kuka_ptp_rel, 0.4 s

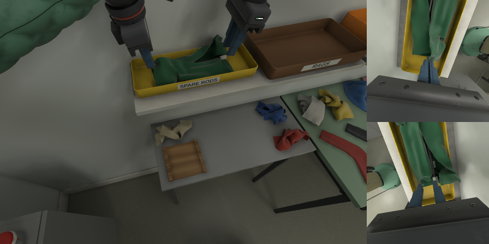R joints 83 29 -76 99 85 -90 -22, 799 8 457, 5 17 -98, 100 1 6, 25. L joints 84 50 -78 105 88 -89 -34, 791 226 457, 8 -13 -99, -100 -3 -7, 2. Torso joints 844. Base. Camera 417 211 748, 52 -9 -85, -21 -98 -3

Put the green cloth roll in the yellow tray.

R: PTP_REL {A1 0.38, A2 -1.22, A3 0.18, A4 -0.67, A5 -1.34, A6 0.81, A7 0.54}
L: GRIP(2.2)
